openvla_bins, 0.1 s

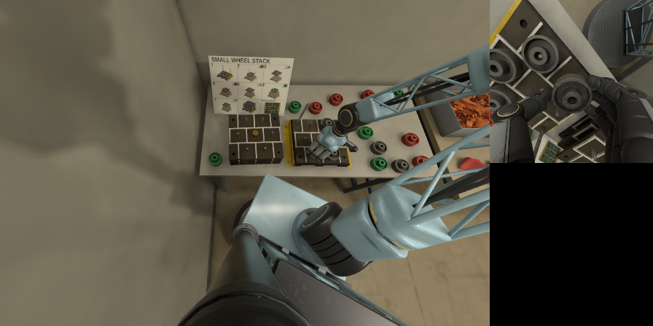R 358 -67 804, -2 32 95, -71 66 -24, 69, tips 0 -46 176, 30 35 178, 0 47 178, -30 36 178. Base. Camera 868, 0 -33 -94

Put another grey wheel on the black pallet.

130 128 130 125 129 128 91 128 128 128 128 128 128 128 128 128 128 128 128 128 128 128
